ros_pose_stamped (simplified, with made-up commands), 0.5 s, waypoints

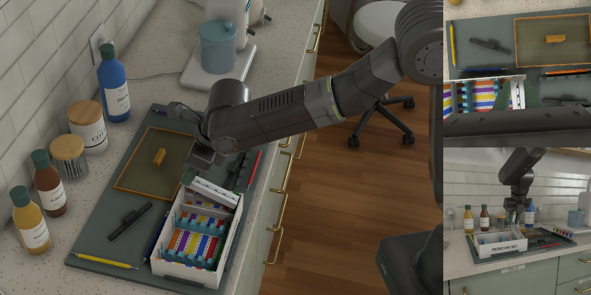R 570 -247 120, 33 -17 -93, -44 -90 0, 23. Base. Camera 664 570 1007, -14 -70 -70, -98 19 0
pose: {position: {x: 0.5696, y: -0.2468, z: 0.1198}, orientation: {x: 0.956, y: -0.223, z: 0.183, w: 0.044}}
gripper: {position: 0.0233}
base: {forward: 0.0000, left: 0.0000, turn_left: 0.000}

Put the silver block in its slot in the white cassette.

pose: {position: {x: 0.5686, y: -0.2464, z: 0.0896}, orientation: {x: 0.957, y: -0.225, z: 0.181, w: 0.040}}
gripper: {position: 0.0001}
base: {forward: -0.0001, left: -0.0001, turn_left: 0.000}
